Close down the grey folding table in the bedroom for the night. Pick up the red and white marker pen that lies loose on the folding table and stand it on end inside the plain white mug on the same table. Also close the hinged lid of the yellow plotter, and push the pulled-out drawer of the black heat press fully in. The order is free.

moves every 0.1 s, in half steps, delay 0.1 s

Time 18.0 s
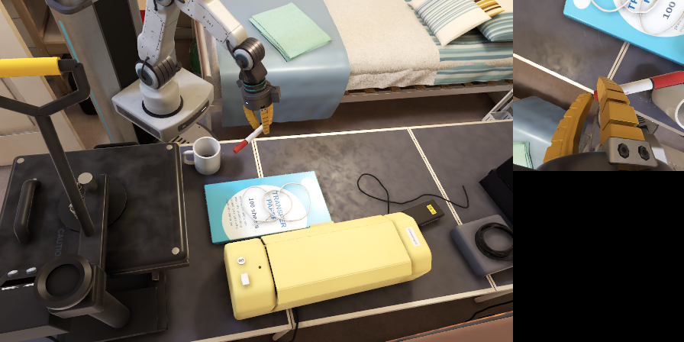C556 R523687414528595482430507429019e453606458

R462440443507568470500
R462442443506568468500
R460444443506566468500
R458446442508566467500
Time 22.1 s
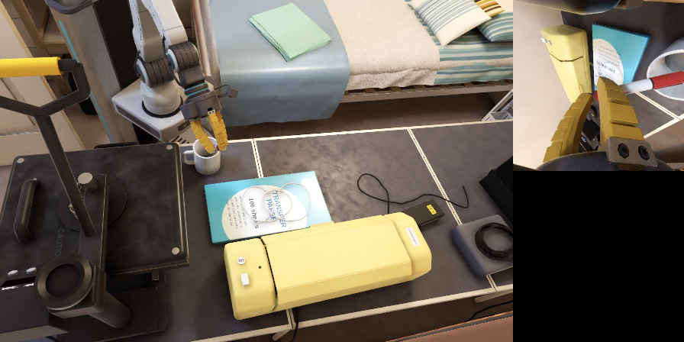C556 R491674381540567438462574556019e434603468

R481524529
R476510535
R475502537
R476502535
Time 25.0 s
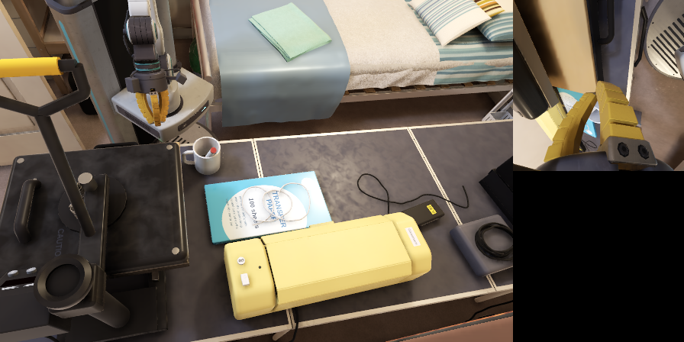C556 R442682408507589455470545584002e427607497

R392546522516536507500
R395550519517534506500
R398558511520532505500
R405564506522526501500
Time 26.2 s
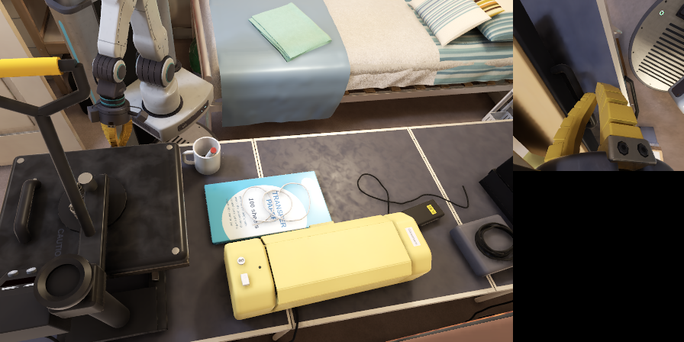C556 R413704399492594468489531594001e431603468

R518498431496490500500
R516498435496492500500
R514498445496494500500
R512498455497494501500
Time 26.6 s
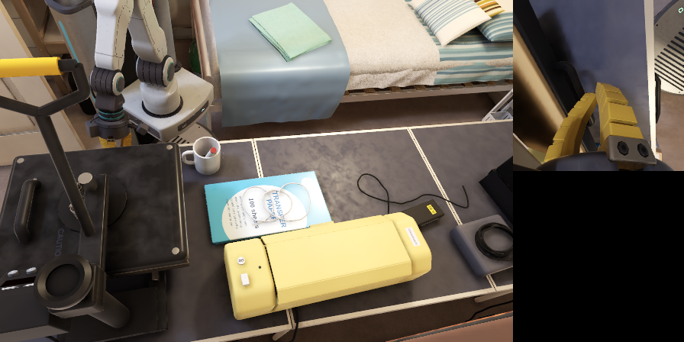C556 R415704386493593465484533593001e429604458

R509500465497496501500
R507500470
R506500483
R505500485497498501500
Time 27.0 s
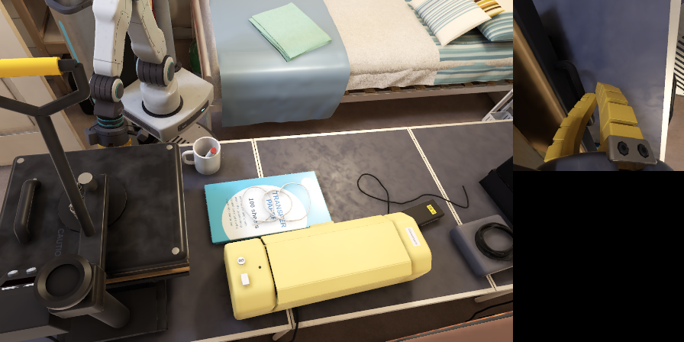C556 R416704381494593465482534592000e429605453

hold
hold
R501484498497500501500
R499466513497502501500
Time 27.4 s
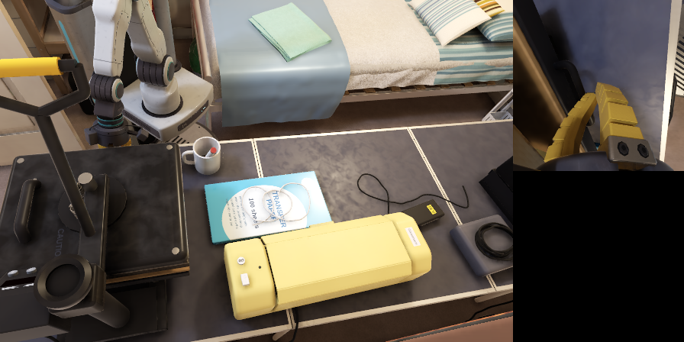C556 R416704381494593464481534592001e429605453

R494446528496504500500
R493438541496506500540
R494432539496506500540
R494434532496504500540
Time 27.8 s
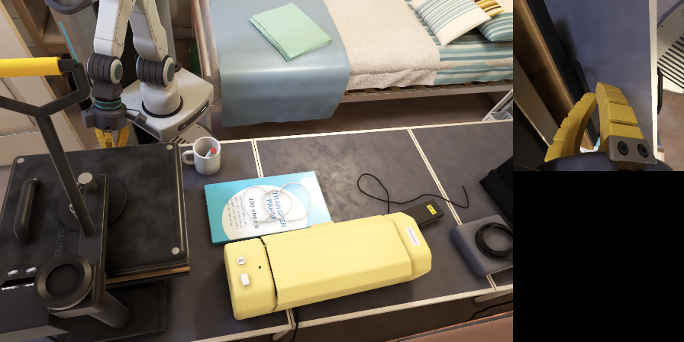C556 R415692387492592461484538591001e431603465

R495446520497502501540
R496462509497502501540
R497480501500502500540
R500494500500500500540
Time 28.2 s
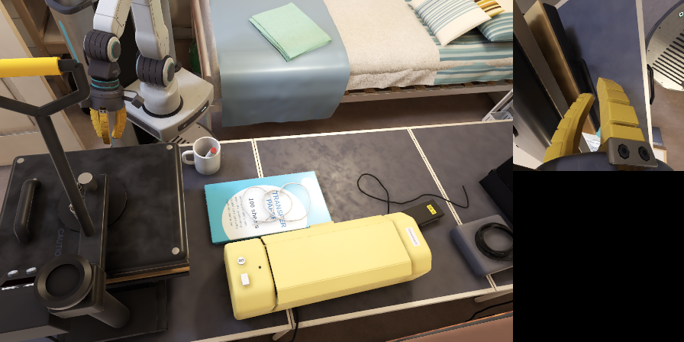C556 R414682391491590458485540590021e433603477

R501500498500500500540
R500500500500500500536
hold
R501502498
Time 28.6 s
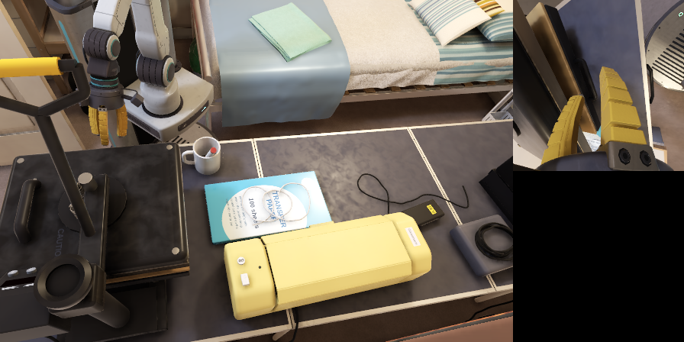C556 R414681391491590458486540590055e433603477

hold
hold
hold
hold
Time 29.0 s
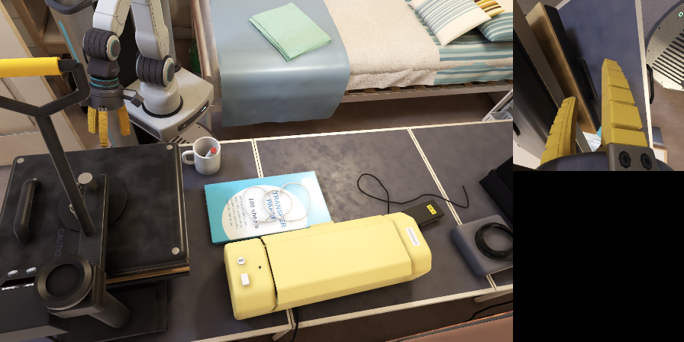C556 R414681391491590458486540590071e433603477

hold
R503500499
hold
hold
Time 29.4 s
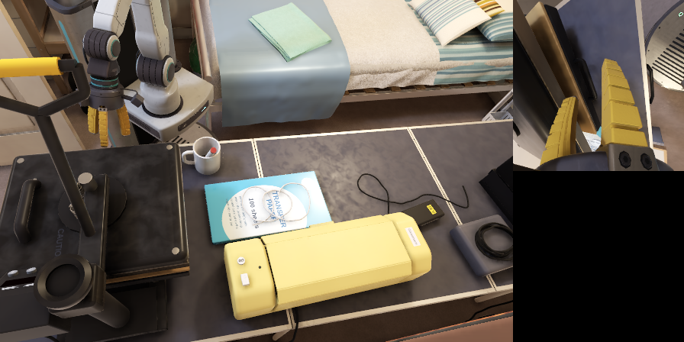C556 R414681391491590458486540590071e433603477

hold
hold
hold
hold
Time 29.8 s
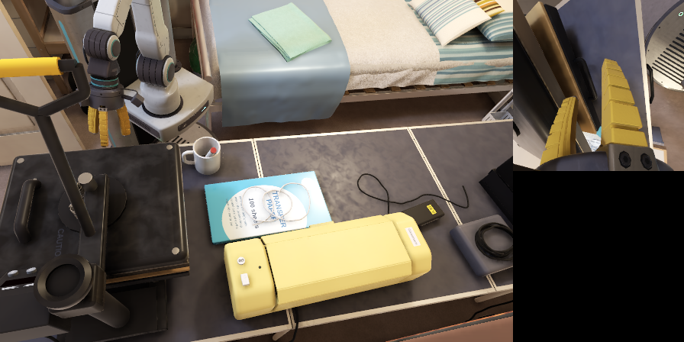C556 R414681391491590458486540590071e433603477

done
